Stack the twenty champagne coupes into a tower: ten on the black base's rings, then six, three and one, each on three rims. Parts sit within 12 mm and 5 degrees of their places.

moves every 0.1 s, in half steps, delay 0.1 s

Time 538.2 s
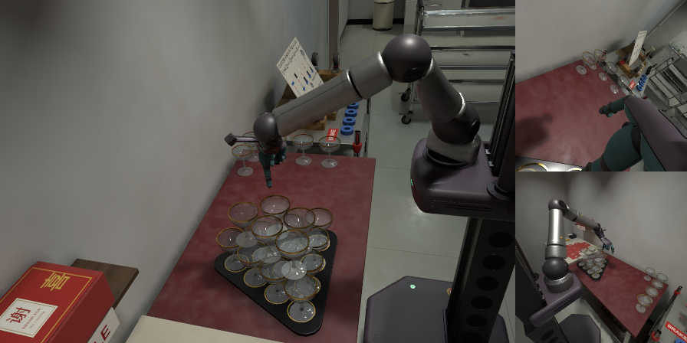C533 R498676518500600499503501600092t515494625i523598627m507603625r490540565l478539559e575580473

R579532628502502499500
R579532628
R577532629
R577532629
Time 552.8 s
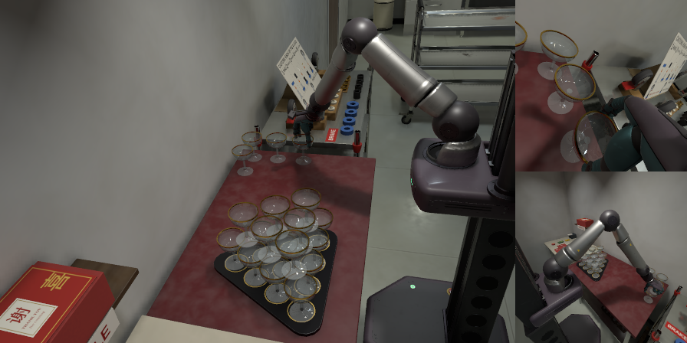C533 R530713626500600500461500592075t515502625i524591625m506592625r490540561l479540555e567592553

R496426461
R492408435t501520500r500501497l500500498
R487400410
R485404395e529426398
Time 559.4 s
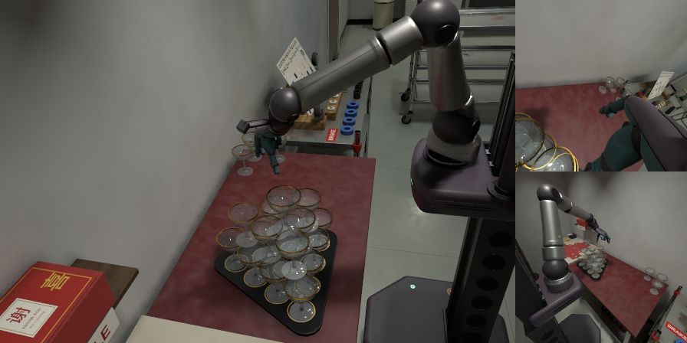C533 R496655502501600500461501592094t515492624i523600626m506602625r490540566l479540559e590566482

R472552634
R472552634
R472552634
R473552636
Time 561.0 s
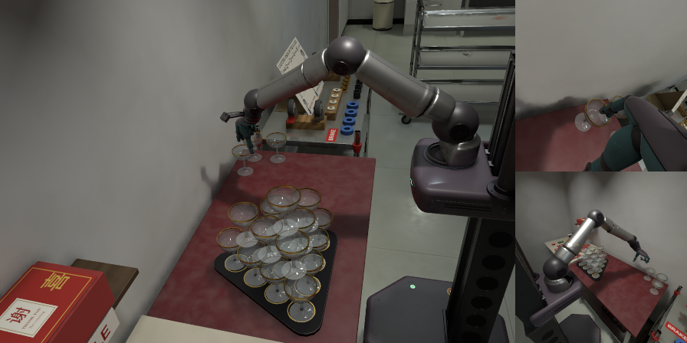C533 R476691590501600500461501592094t515492624i523600626m506602625r490540566l479540559e552594523

R476556622
R480552602
R486544571
R493532539
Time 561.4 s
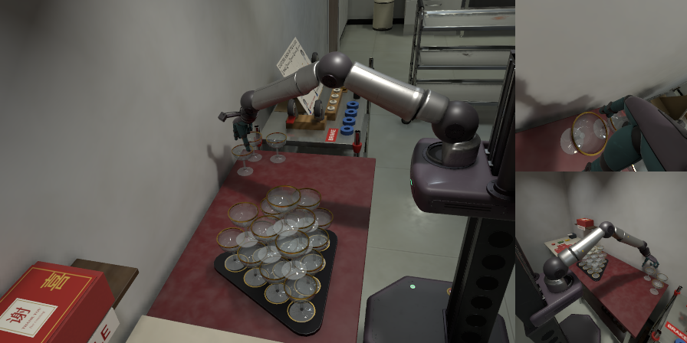C533 R471702612501600500461501592094t515492624i523600626m506602625r490540566l479540559e548609539

hold
R501506506501500502500
hold
hold
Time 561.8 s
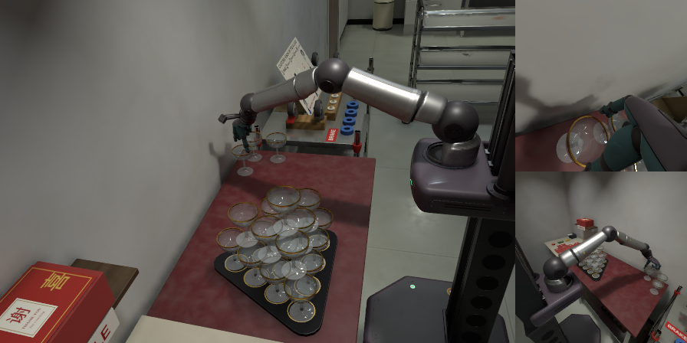C533 R470705615500600500461500592094t515492624i523600626m506602625r490540566l479540559e548615543

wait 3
R501498497
hold
R501498497
hold
hold
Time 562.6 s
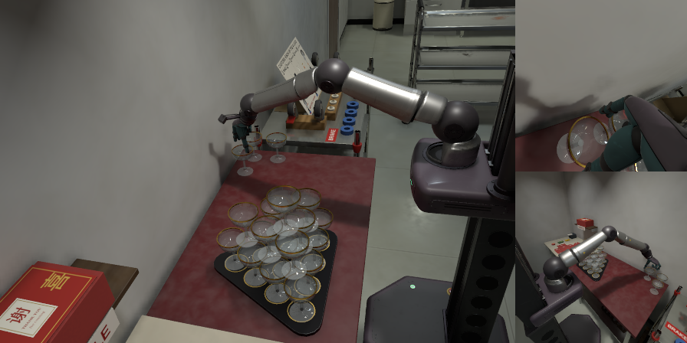C533 R470705615500600500461500592094t515492624i523600626m506602625r490540566l479540559e547615543

R502512499
R502526499
R502538499
R502540499t500505500i501499499m500494500
R504532500t500512500i501493499m500488500
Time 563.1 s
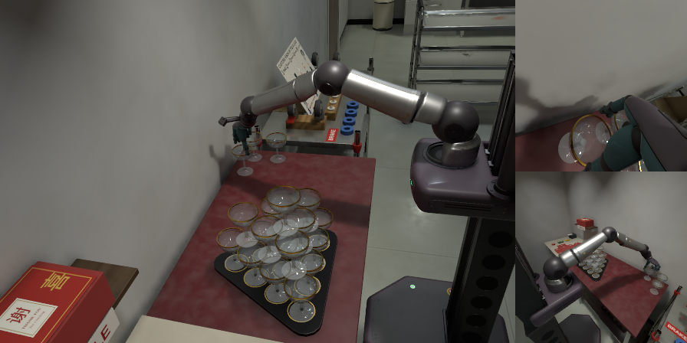C533 R470709615500600500461500592094t515492624i523600626m506602625r490540566l479540559e547617543

R504520500m500488500
Rt500510500i500504499m500488500
R502504499t500502501i500507500m500499500
R502502499t500510502i499501501m500496500r500500497l500500498
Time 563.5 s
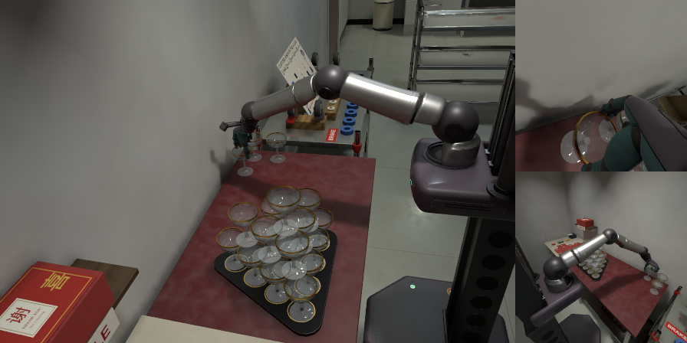C533 R470713615500600500461500592079t515500624i524595626m506593625r490540566l479540559e546620543

Rt500519501i499492502m500492500
Rt500520501i499491502m500491500r500500497l501500497
Rt500518500m500489499r500500497
R502492499i500492501m500488499r500500497l501501498
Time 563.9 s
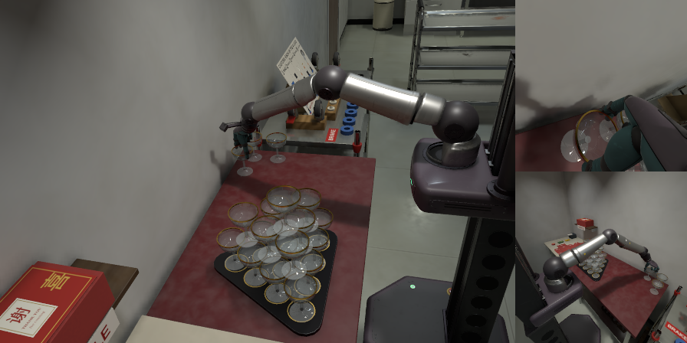C533 R470713615500600500461500592077t515503625i523598627m506594625r490540563l478540557e546620543

R502480496t501516500r500500497l500501498
R503458482500502500500i500493501r500500497l500500498
R507432461500504500500t500517500i499495501l500500498
R510416434500508500500r500501497l500501498
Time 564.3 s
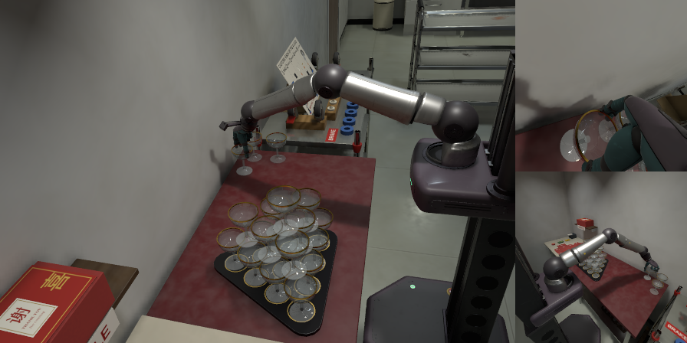C533 R470711614500600500461500592076t515503625i524596627m506593625r490540560l479540554e546618542

R513408411500510500500
R516410396500510500500
R518414388500510500500i500494501r500501499l500501498
R520420382500512500500
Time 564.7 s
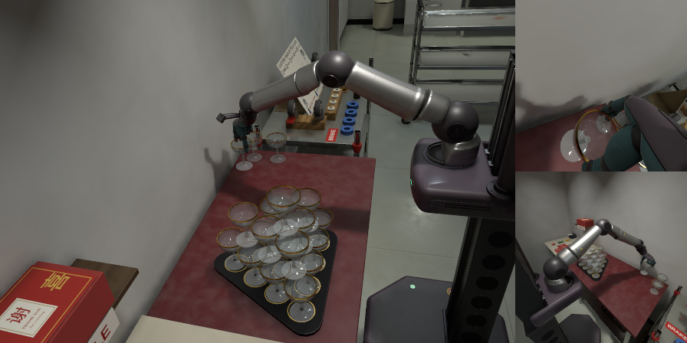C533 R471697602500600500465500594076t515504625i523596627m506593625r490541558l478541552e548604530

R520424380500512500500
R519428378500512500500r500501499
R519430378499512498500
R520434375499512498500e539450424
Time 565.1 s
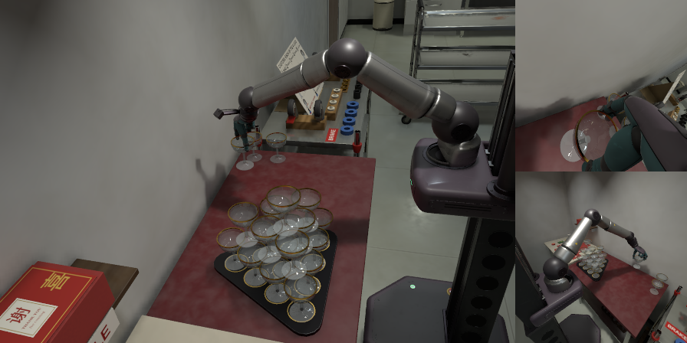C533 R474685582499600500471499596076t515503625i523596627m506593625r490541557l478542551e552592514

R519436373499510498500
R519438373500510500500
R521440372500512500500
R521442372500512500500
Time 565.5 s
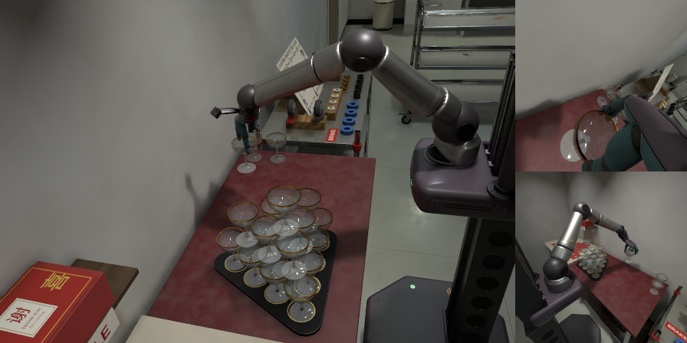C533 R477674561500600500478500597076t515503625i524596627m506593625r490542556l478542551e559584501

R521444372499512498500
R521446372499512498500
R520448371499512498500
R521448370500510500500
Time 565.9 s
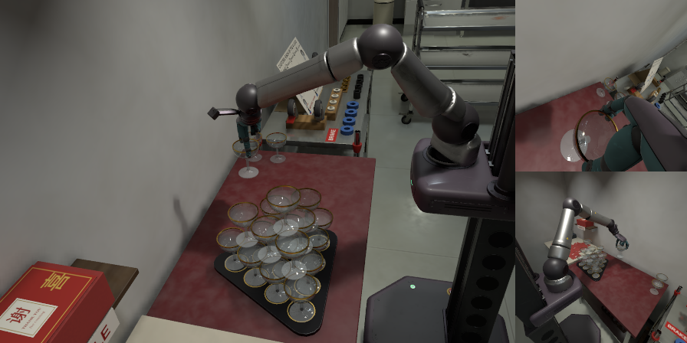C533 R480665540500600500484500599076t515503625i524596627m506593625r490542556l478542551e566579491

R520450368500510500500
R520452368500510500500
R520456368499512498500
R522460367499512498500
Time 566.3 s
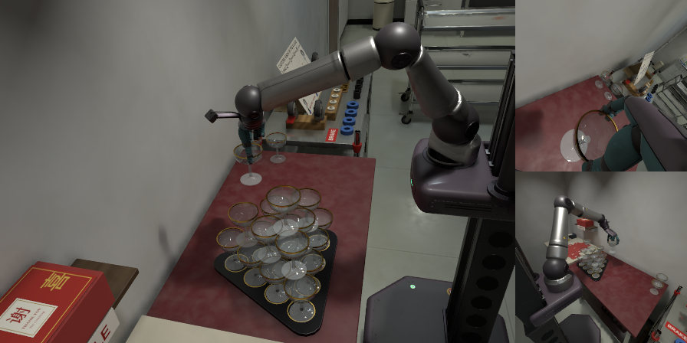C533 R483657518499600501490499600076t515503625i524596627m506593625r490542556l478542551e573577482

R521464365497512499500
R522472367498512501500
R520482375500512500500
R517494398500510500500
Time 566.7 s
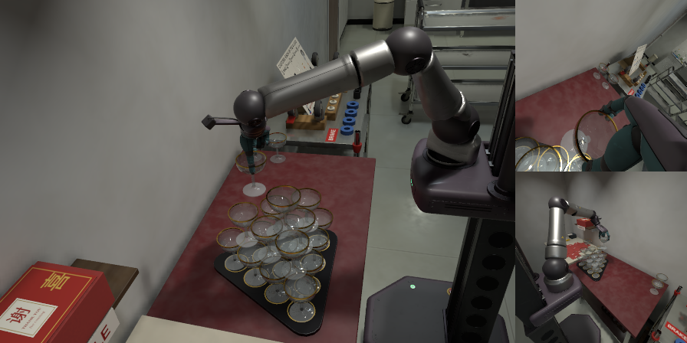C533 R486651496500600500497500600076t515503625i524596627m506593625r490542556l478542551e576578475

R512508428500508500500
R509514460
hold
R504504495
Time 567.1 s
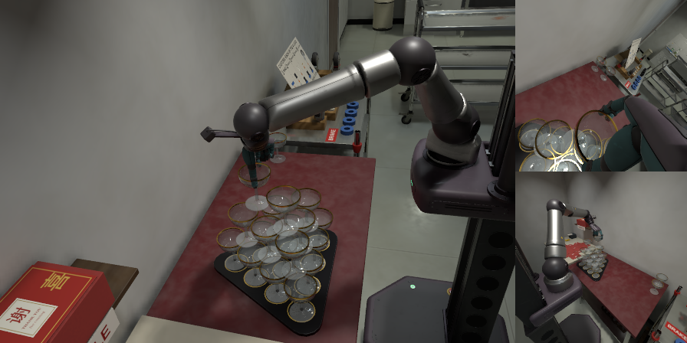C533 R488652482500600501503499600076t515503625i524596627m506593625r490542556l478542551e576581470

hold
hold
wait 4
R505498504
hold
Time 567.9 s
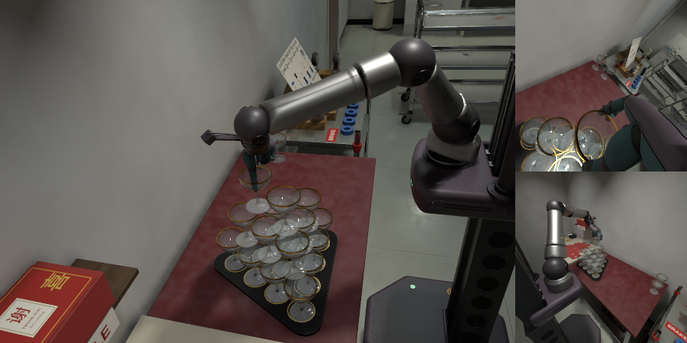C533 R488653481500600500503500600076t515503625i524596627m506593625r490542556l478542551e576582469

hold
Rt499516500m501488500r500501500
hold
hold
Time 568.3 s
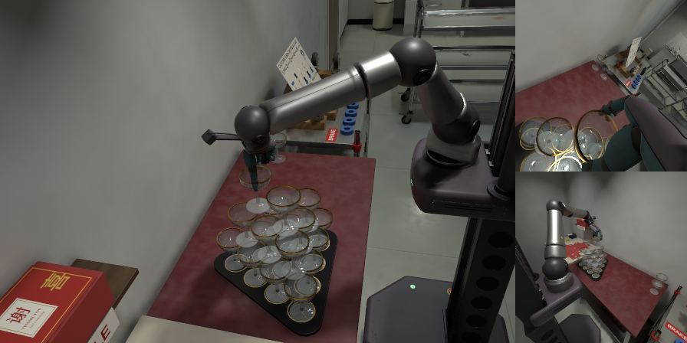C533 R488653481500600500503500600076t515503625i524596627m506593625r490542556l478542551e576581469

R505502497499500498500
R509508492
R512516489498500497500
R512520489
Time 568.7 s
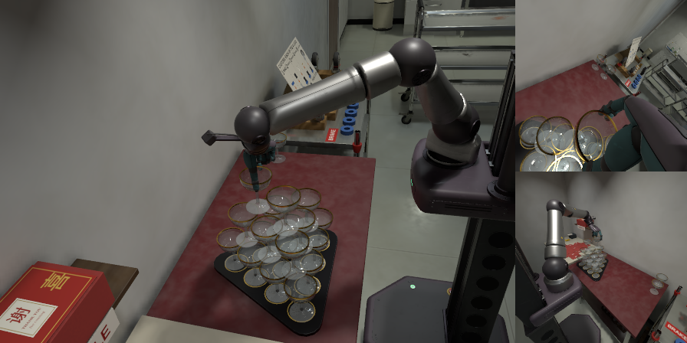C533 R489653481500600500503500600076t514503625i524596627m507593626r490543556l478542551e576582469

R509520492
R508516498t500513500i499496500m500491499
Rt500504500i500499500m500497500
Rt500499500i500501500m500501500
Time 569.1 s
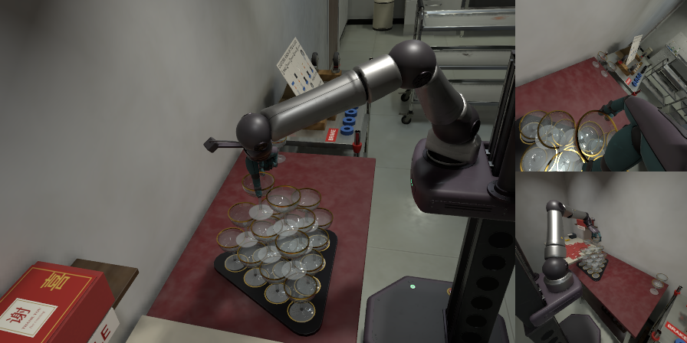C533 R490657479501600499503501600076t514503625i524595627m507593626r490543556l478542551e576582468

R503496501t500497500i500502500m500503500
Rt500495500i500504499m500505500
Rt500490499i500506499m500511500r500499502l500498503
Rt501490499i500507499m500508500r500498506
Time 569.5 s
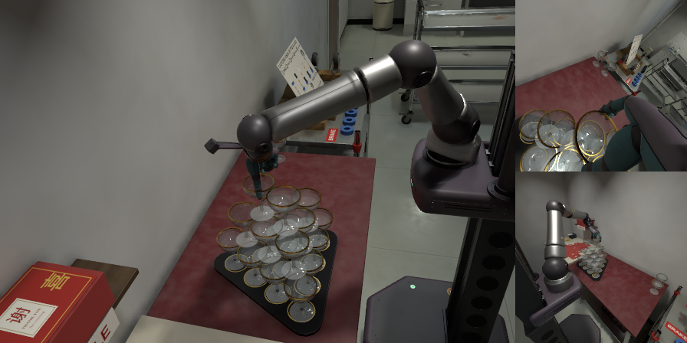C533 R490657479501600499503501600083t514499625i524598626m507596626r490543556l478542551e576582468

Rr500499504l501498506
Ri500501500r500499503l501499503
R503492501r500500502
R503478501l500500502
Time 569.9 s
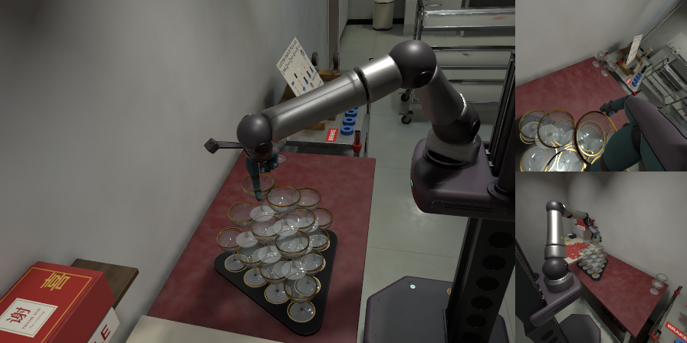C533 R490657479501600499503501600096t515490624i524604625m507604626r490541561l479540556e576582468

R502456503500498500500r500500502
R502432508500494500500r500500502
R501430522500490500500l500500502
R501442541500488500500r500500502
